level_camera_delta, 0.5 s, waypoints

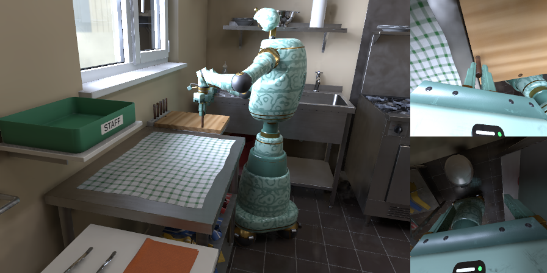R 57 513 2185, 0 100 0, 26 0 97, 110. L -3 438 1594, -2 100 3, 63 0 77, 13. Base. Camera 1413, 1 34 94, 100 -3 0

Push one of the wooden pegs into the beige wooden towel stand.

R500500500 L500480500500500500491 B500500500
